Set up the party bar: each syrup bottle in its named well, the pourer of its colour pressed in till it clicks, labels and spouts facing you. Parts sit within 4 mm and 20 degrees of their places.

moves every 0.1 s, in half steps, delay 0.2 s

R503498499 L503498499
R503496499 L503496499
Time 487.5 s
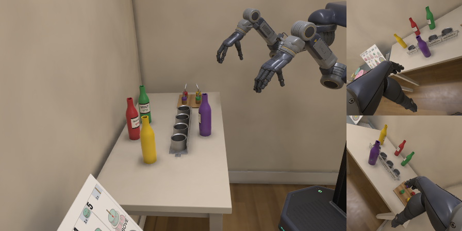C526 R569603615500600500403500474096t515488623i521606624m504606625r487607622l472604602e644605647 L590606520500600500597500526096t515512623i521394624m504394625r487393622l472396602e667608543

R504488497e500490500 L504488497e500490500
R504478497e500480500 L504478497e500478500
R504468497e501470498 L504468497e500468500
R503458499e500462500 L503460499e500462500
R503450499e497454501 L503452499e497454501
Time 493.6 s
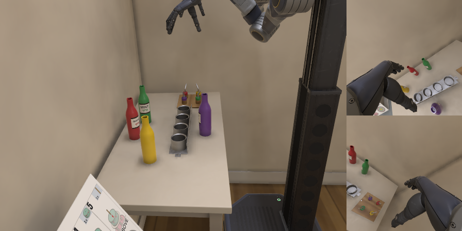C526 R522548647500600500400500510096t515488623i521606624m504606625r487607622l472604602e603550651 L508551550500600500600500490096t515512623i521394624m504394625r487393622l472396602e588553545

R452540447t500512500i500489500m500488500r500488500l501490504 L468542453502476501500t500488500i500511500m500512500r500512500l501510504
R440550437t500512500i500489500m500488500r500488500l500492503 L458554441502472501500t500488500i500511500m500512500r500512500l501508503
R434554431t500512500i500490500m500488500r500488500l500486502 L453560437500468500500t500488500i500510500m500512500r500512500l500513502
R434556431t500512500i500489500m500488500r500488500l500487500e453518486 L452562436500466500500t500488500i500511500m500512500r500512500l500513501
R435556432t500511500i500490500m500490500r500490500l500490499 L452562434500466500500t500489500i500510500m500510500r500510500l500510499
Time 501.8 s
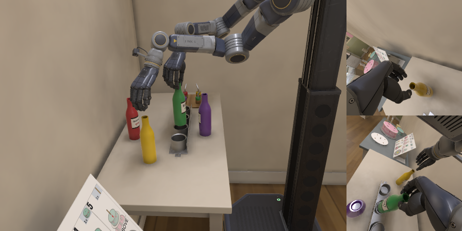C526 R498605539499600501453500412019t516531624i522566626m504566625r488561622l472563609e555564624 L464606494501600500559500581036t515479624i521428625m504428625r488427622l473425609e557568526

R501510503496494500500 L503518499501500503500
R501524503496494500500 L504534500
R502538501 L504546500
R503552499500498500500 L503550499e504510491
R503556499 L502548496
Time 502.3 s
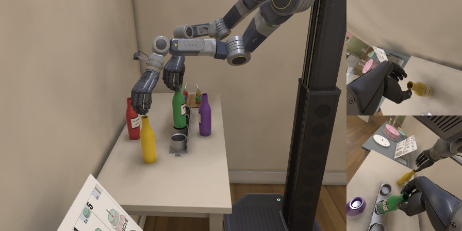C526 R498609540500600498457498410019t516531624i522566626m504566625r488561622l472563609e556566624 L464611494500600500559500581036t515479624i521428625m504428625r488427622l473425609e558570525

R503544499 L503536499
R503528499 L503524499
L503510499
R503502499
hold
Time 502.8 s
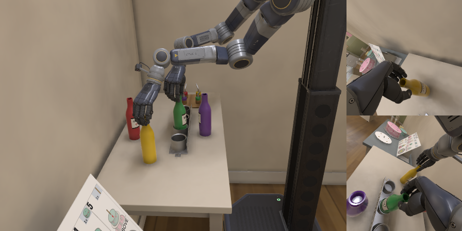C526 R498621540500600498457498410019t516531624i522566625m504566625r488561622l472563609e560570622 L464622494500600500559500581036t515479624i521428625m504428625r488427622l473425609e560572523

hold
Rt501514496i498490497m500494498 Lt500495500i500504500m500504500r500504500l500504500
Rt500505499i499496499m500498499 Lt500494500i500505500m500510500r500505500l500505500
Rt500499500i500501500m500501500r500501500l500501500 Li500505500m500504500r500505500l500505500
Rt500498500i501502500m500502500r500503500l500503500 Lt500495500i500505500m500505500r500505500l500505500
Rt500497500i501503500m500503500r500504500l500504500 Lt500496500i500505500r500505500l500505500
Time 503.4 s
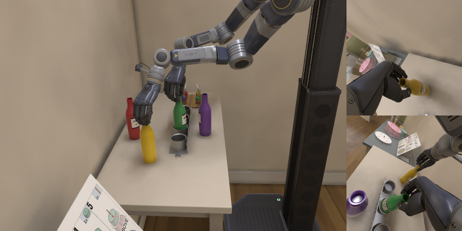C526 R498621540500600498457498410020t516531624i521566625m504566625r488561622l472563609e560570622 L464622494500600500559500581029t515475624i521431625m504432625r488430622l472428609e560572523

Rt500497500i500504500m500504500r500505500l500505500 Lt500499500i500501500m499500500r500506500l500506500
Rt500493500i500505500m500505500r500510500l500510500 Lt500491498i500504499m500501499
Ri499503500 Lt501483494i500508497m500503498
Rt499496500 Lt502478493i499511496m501506498
Lt501488496i499508497m501504498
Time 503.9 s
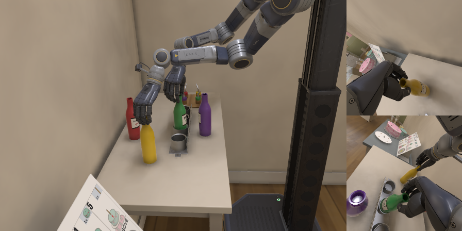C526 R498621540500600498457498410033t516524624i522572626m504572625r488570622l472572609e560570622 L464622494500600500559500581021t515471624i521435626m504434625r488438622l472437609e560572523

R503496499 L501496498
R503486499t500499500 L501486498
R503472499 L503470499
R504450506502502501500e487478513 L504444502500502500500
R506432519503508499500e489472521 L505428507500506500500t502487496m500505499
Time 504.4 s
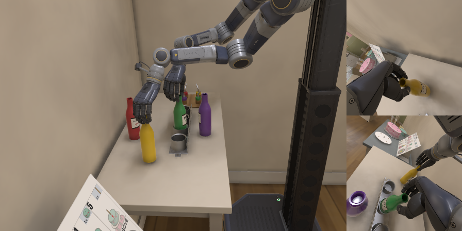C526 R498619540500600498457498410036t515521624i521573626m504573625r488573622l472575609e560570622 L464620494500600500559500581020t515470624i521435625m504434625r488439622l472437609e559572523

R513432542503516499500e511478532 L506434514500514500500t502484496i500510498
R516438566503524499500 L508452524500522500500t502482494i500511497m500506498
R517442582500528500500 L510474534500530500500t502482494
R519446588500530500500 L511490541500534500500t502481494i499514496m500509498r500502500l500502500
R520448586500532500500 L512498544500538500500
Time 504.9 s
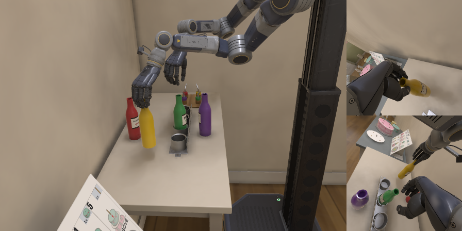C526 R500604549500600500447500415037t515521624i521573626m504573625r488573622l472575609e562565630 L465606497500600500567500574020t515469624i522435625m504434625r488439622l472437609e561569527

R520446586501532498500e553484537 L512498544500538500500e523508503
R519446588501532498500e549478536 L512498544500538500500e521506504
R517446587501532498500e549480531 L512500544500538500500e519508498
R520448586501530498500e548482524 L511500541500538500500t502482494i499512496m501507497e515508496
R518448585502530501500e545480522 L511498541502538501500
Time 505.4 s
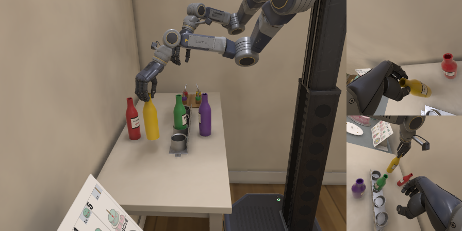C526 R505589574500600499424499435037t515521624i521573626m504573625r488573622l472575609e579563640 L468605510500600500588500547019t515470624i522435625m503436626r488441622l472439609e567572527

R517450578502528501500 L512498544502538501500t502483495i499511497m501506497
R517456569501526498500 L512498544500538500500
R512468548501518498500 L510498543500538500500
R506480528500510500500 L511500541500538500500
R504490511 L511500541502538501500
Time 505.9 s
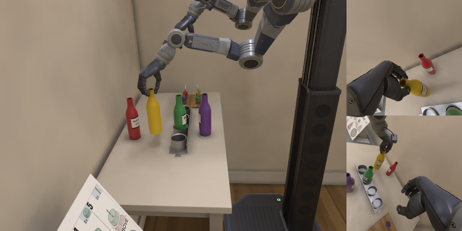C526 R510575598500600500409500460037t515521624i521573626m504573625r488573622l472575609e591558646 L470605524500600499600500508020t515470624i522435626m504435625r488441622l472439609e571574526

L512498544502538501500
L513498542500538500500
L513498542501538498500e492494503
L512498544501538498500e490492506
L512498544502538501500e489494504
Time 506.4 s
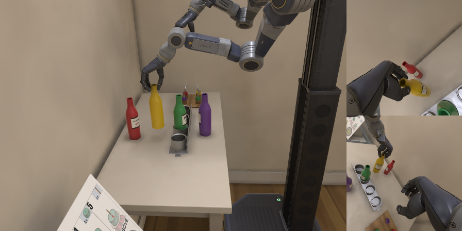C526 R510573600500600499408500462037t515521624i521573626m504573625r488573622l472575609e593557647 L473605536500600499596500472020t515470624i522435626m504435625r488441622l472439609e572576524

L514500540502538501500
L516498539500538500500
L522498538500538500500
L526498537500538500500
L530498535500538500500
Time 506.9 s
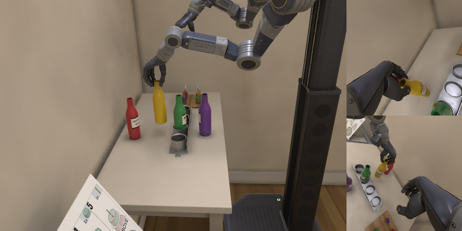C526 R510573600500600500408500462037t515521624i521573626m504573625r488573622l472575609e593557647 L476605548500600499580500440020t515470624i522435626m504435625r488441622l472439609e569575525

L530498533503538499500
L532498529503538499500
L537498525500538500500e498496504
L541498520500538500500
L544498515500538500500
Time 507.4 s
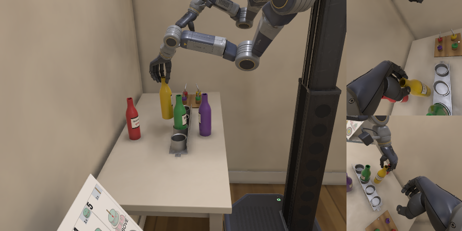C526 R510573600500600500408500462037t515521624i521573626m504573625r488573622l472575609e593557647 L484605558500600500553500415020t515470624i522435626m504435625r488441622l472439609e568575524

L545498509500538500500
L547498510501538498500
L543500508501534498500
L539500506500530500500
L530498503500524500500
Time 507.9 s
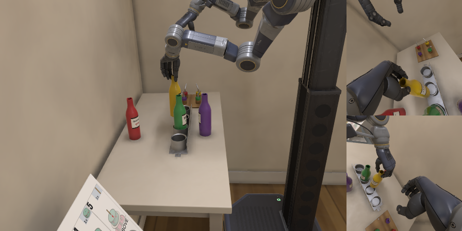C526 R510573600500600500408500462037t515521624i521573626m504573625r488573622l472575609e593557647 L496605562500600500519500402020t515470624i522435626m504435625r488441622l472439609e569576523

L519496503500514500500
L509498500500506500500
hold
L502498496501500498500
L502498496
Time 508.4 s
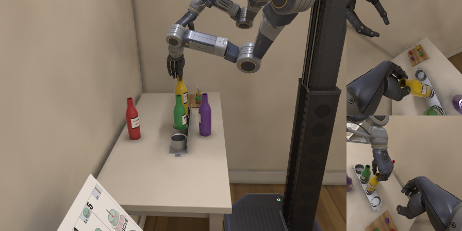C526 R510573600500600500408500462037t515521624i521573626m504573625r488573622l472575609e593557647 L501605564499600500504500400020t515470624i522435626m504435625r488441622l472439609e569577522

L502500496
L501506498503500499500
L501516498
L502534496503500499500e504504496
L502550496e508508493
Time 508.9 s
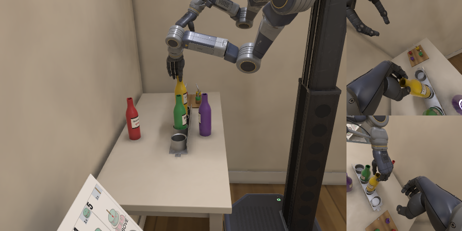C526 R510573600500600500408500462037t515521624i521573626m504573625r488573622l472575609e593557647 L501606564501600501504501400020t515470624i522435626m504435625r488441622l472439609e569577522

L502552496e507510490
L502546496
L503534499
L501520498
L502508496
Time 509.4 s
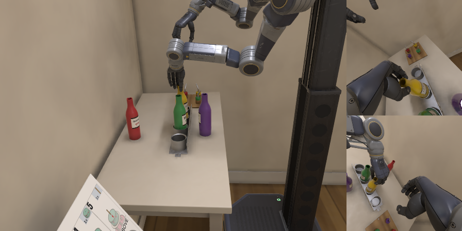C526 R510573600500600500408500462037t515521624i521573626m504573625r488573622l472575609e593557647 L501619563501600502504502400020t515470624i522435626m504435625r488441622l472439609e571579520

L502502496
hold
hold
Lt501492498i499506499m500504499
L503496499t499500500i500501500m500501500
Lt500501500i500499500m500498500r500498500l500498500
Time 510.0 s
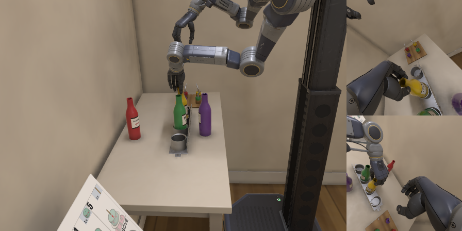C526 R510573600500600500408500462037t515521624i521573626m504573625r488573622l472575609e593557647 L501621563501600502504502400020t516470624i521435626m504435625r488441622l472439609e571580519

L501494498t500502500i500497500m500497500r500497500l500497500
R504502493500498500500 L502486496t500503500i500496500m500496500r500495500l500495500
R507506486502492501500 L502474496t500507500i500493500m500493500r500489500l500489500
R509512473502482501500 L497456496499496502500t500506500m500495500r500489500l500489500
R512516462500472500500 L488444492497492501500
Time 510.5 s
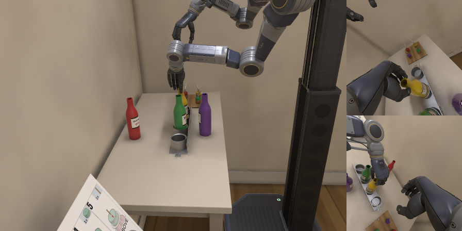C526 R510574600500600500408500461037t515521624i521573626m504573625r488573622l472575609e593557647 L501619563501600502504502400028t515474624i521431626m504431626r488436622l472434609e571579519

R513522455500466500500 L475456488498484499500i500500499
R513526451500464500500e488504496 L460476482500476500500
R514526449500464500500 L448488479500470500500e480484513
R516524450500462500500 L439494474500464500500e479482512
R516526450500462500500 L436496475500462500500
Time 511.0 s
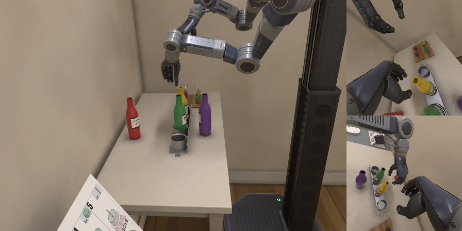C526 R513580589500600500423500436037t515521624i521573626m504573625r488573622l472575609e591559645 L494609561500600501519501402037t515479624i522428625m504427626r488427622l472425609e568577522

R515526452500464500500 L437496473499462502500
R516524450500464500500 L439494474499462502500
R516524450500462500500 L439496474499462502500
R514526449500462500500 L439496474500462500500
R514526449500464500500 L439496474500464500500
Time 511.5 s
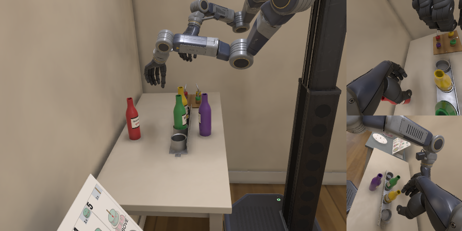C526 R517587576500600500450500413037t515521624i521573626m504573625r488573622l472575609e586561643 L476608554501600500552500415037t515479624i522428625m504427626r488427622l472425609e562573523

R515524452500464500500 L437494473499464502500e470476507
R515524452500462500500 L437494473499462502500e470474507
R516526450500462500500 L438494476501462503500
R516526450500464500500 L439496474501462503500
R516524450500464500500 L444496474500466500500
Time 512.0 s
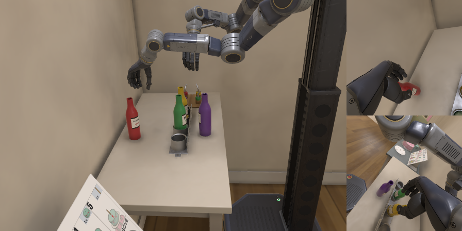C526 R520594563500600500484500401037t515521624i521573626m504573625r488573622l472575609e577563640 L458607548501600500579500438037t515479624i522428625m504427626r488427622l472425609e554567525

R516526450500464500500 L451496478500470500500
R516526450500462500500e453496474 L465496485499478502500
R515524452500462500500e451494473 L480496490499486502500
R513522455500466500500 L492496494
R513520460500470500500
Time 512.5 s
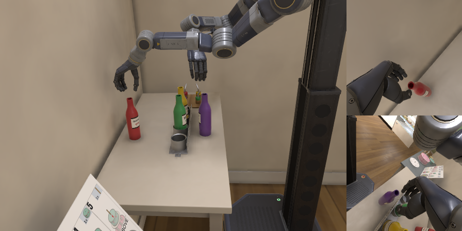C526 R524602550500600501519501402037t515521624i521573626m504573625r488573622l472575609e565563633 L445607543500600500592500462037t515479624i522428625m504427626r488427622l472425609e545561523

R511514470500478500500
R507508481498488499500
R503504490
R502500496499498502500
hold
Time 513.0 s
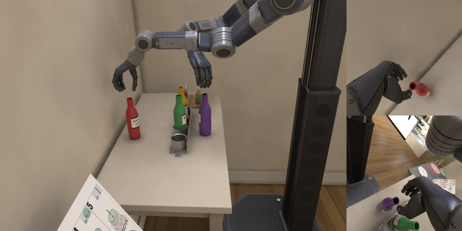C526 R526606542501600500539500408037t515521624i521573626m504573625r488573622l472575609e556563627 L444606542500600500593500463037t515479624i522428625m504427626r488427622l472425609e544560523

hold
hold
hold
L504500497
hold
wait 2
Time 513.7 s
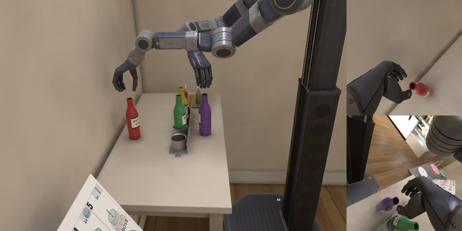C526 R526606542500600500540500408037t515521624i521573626m504573625r488573622l472575609e556563626 L444606542500600500593500463037t515479624i522428625m504427626r488427622l472425609e544561523

R504508497
R504518497 L504498497
R504532497
R504546500
R504552500e510514494
R503548499
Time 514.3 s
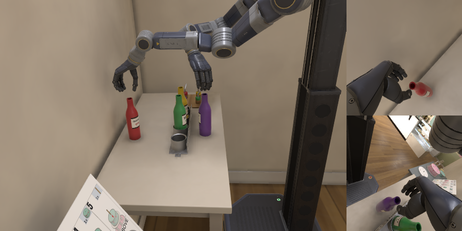C526 R526609542500600500540500408037t515521624i521573626m504573625r488573622l472575609e557565626 L444606542500600500593500463037t515479624i522428625m504427626r488427622l472425609e545561523

R501536498
R501522498
R503510499
hold
L503498499
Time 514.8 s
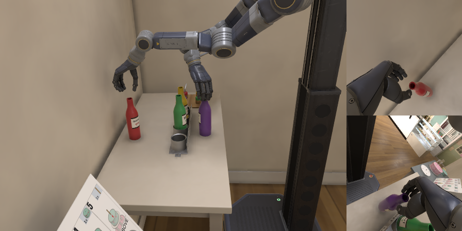C526 R526621542500600500540500408037t515521624i521573626m504573625r488573622l472575609e560569624 L444606542500600500593500463037t515479624i522428625m504427626r488427622l472425609e545561523

hold
Rt500504500i500495500m500496500r500495500l500495500
Rt500510500i500494500m500490500
Rt500505500i500494500m500495500r500495500l501495500
Rt500504500i500494500m500495500r500495500l501495500
Rt500502499i500498499m500499499r500492500l500492500
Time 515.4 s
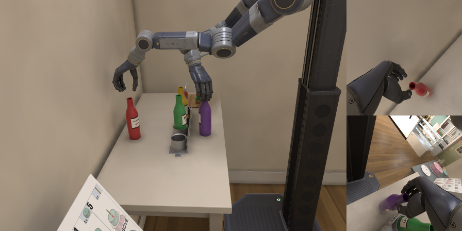C526 R526622542500600500540500408028t515525624i521569626m504569625r488570622l472571609e560569624 L444606542500600500593500463037t515479624i522428625m504427626r488427622l472425609e545561523

Rt501511497i500495498m500497499
R502498496t501516495i499493497m500496498
R502486496
R503468499i499492498m500495498
R502446501501504498500i500491498
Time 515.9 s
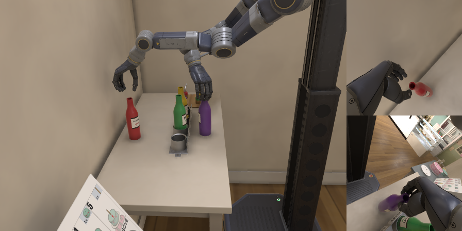C526 R526622542500600500540500408020t515530623i521566625m504565625r488561622l472563609e560569624 L444606542500600500593500463037t515479624i522428625m504427626r488427622l472425609e545561523

R501430503501508498500t501514496e486474515
R501436507500512500500t501516495i500489497m501494498
R501452512500520500500t501518494i499488497m501493498
R500474518500530500500
R500490522502536501500t501519494r500499500l500499500
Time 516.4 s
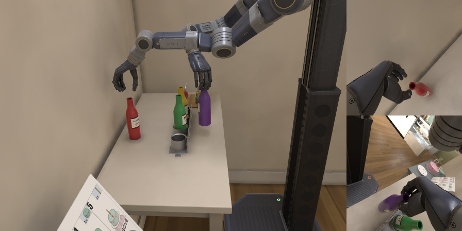C526 R526608543500600500535500406020t515530623i521566625m504565625r488561622l472562609e558564627 L444606542500600500593500463037t515479624i522428625m504427626r488427622l472425609e545561523

R502498523502538501500i499487496m500492497
R502498523500538500500
R500498522500538500500
R500498522500538500500e544508515
R500500522500536500500
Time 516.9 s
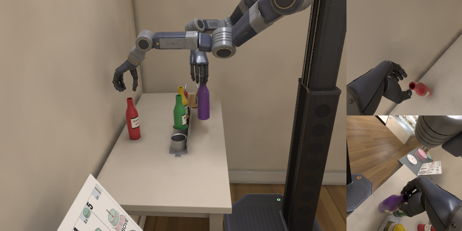C526 R526605549500600500503500400019t515531623i521565625m503565625r488560622l472562609e570567633 L444606542500600500593500463037t515479624i522428625m504427626r488427622l472425609e545561523

R500500522502536501500
R500498522502538501500
R500498522500538500500
R500498522500538500500
R501498525502538501500
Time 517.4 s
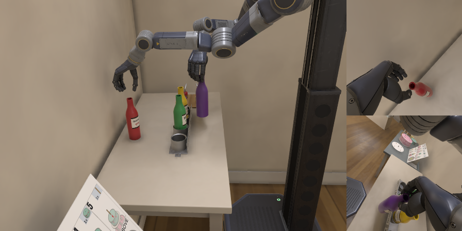C526 R525605556500600500467500406019t515531623i521565625m503565625r488560622l472562609e583570636 L444606542500600500593500463037t515479624i522428625m504427626r488427622l472425609e545561523

R500498522502538501500
R500500522500538500500
R500500522500538500500
R500498522502538501500
R500498522502538501500
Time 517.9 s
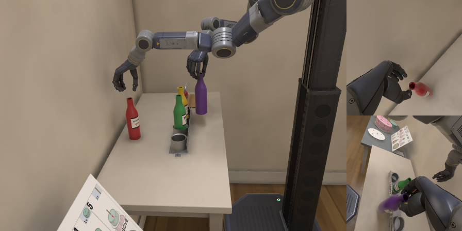C526 R524605563500600500436500424019t515531623i521565625m503565625r488560622l472562609e595574634 L444606542500600500593500463037t515479624i522428625m504427626r488427622l472425609e544561523

R499498524501538498500
R496498521500538500500
R493500519502538501500
R488498516502538501500
R484498514500538500500
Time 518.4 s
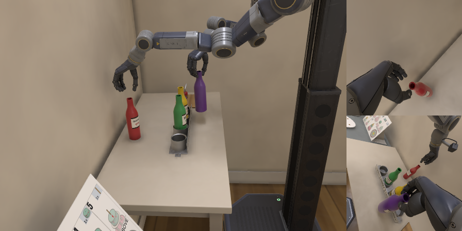C526 R523605570500600500412500452019t515531623i521565625m503565625r488560622l472562609e604578629 L444606542500600500593500463037t515479624i522428625m504427626r488427622l472425609e544561523

R484498514500538500500
R483500516502538501500
R483500516502538501500t500519494
R484498514500538500500
R485498513500538500500
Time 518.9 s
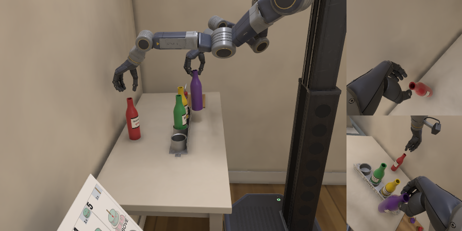C526 R519605575500600500401500486019t515531623i521565625m503565625r488560622l472562609e604584620 L444606542500600500593500463037t515479624i522428625m504427626r488427622l472425609e544561523

R484500514503538499500
R484498514502538501500
R484498514502538501500
R484498514502538501500
R486500515500538500500
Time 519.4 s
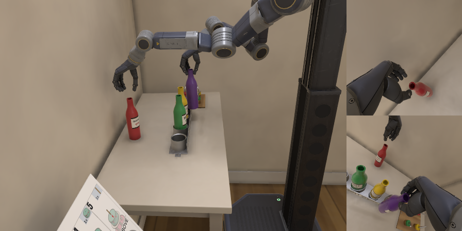C526 R514605579500600500403500523019t514530624i521565625m503565625r488560622l472562609e600590607 L444606542500600500593500463037t515479624i522428625m504427626r488427622l472425609e544561523

R486500515500538500500
R483498516502538501500
R481498515502538501500
R481498515502536501500
R485498513500534500500
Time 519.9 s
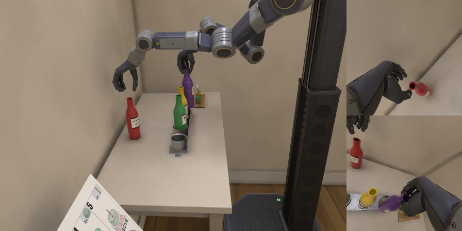C526 R509605584501600500417500556019t514530624i521565625m503565625r488560622l472562609e591591602 L444606542500600500593500463037t515479624i522428625m504427626r488427622l472425609e544561523

R488496512500532500500
R492496507502524501500
R496498504502514501500
R499498502500506500500
hold
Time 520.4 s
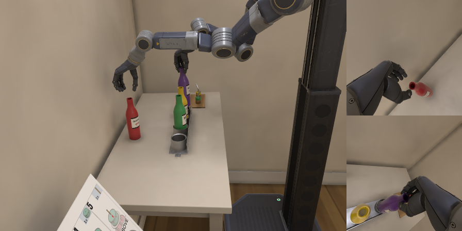C526 R504605588501600501438500578019t514530624i521565625m503565625r488560622l472562609e580588605 L444606542500600500593500463037t515479624i522428625m504427626r488427622l472425609e545561523

hold
hold
R501508498501500503500 L502506496
R500520500502500505500 L501516498
R502536501e526508493 L503532499
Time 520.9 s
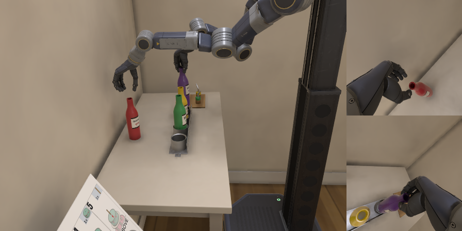C526 R504605588501600501440500580019t514530624i521565625m503565625r488560622l472562609e579588605 L444606542500600500593500463037t515479624i522428625m504427626r488427622l472425609e545561523

R503550499e529508490 L503544499
R504552497e529508486 L504550497
R502548496 L502546496
R501536498 L502536496
R503522499 L503522499
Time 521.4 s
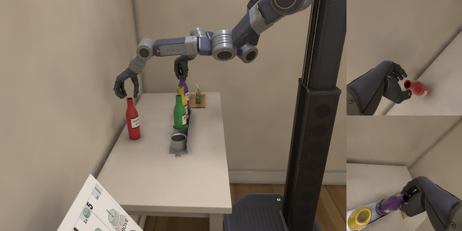C526 R503615588499600501440498580019t514530624i521565625m503565625r488560622l472562609e586590602 L444616543500600500593500463037t515479624i522428625m504427626r488427622l472425609e544563521

L503510499
R504502497
R503500499
hold
Rt501514496i500490497m501494498 Lt500495500i499503500m500505500r500504500l500505500
